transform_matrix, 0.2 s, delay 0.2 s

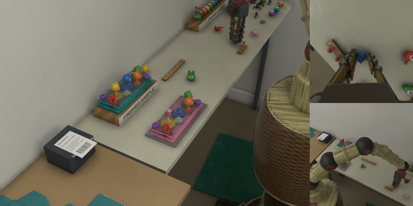R 359 -583 32, -1 0 -100, 72 -70 -1, 31. Base. Camera 247 1080 931, 23 -75 -62, -96 -28 -2
matrix: 0.697 0.717 -0.009 0.359 0.717 -0.697 0.003 -0.583 -0.004 -0.008 -1.000 0.032; gripper: 0.031
base: 0.000 0.000 0.000

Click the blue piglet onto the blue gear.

matrix: 0.696 0.718 -0.009 0.359 0.718 -0.696 0.004 -0.583 -0.003 -0.009 -1.000 0.037; gripper: 0.021
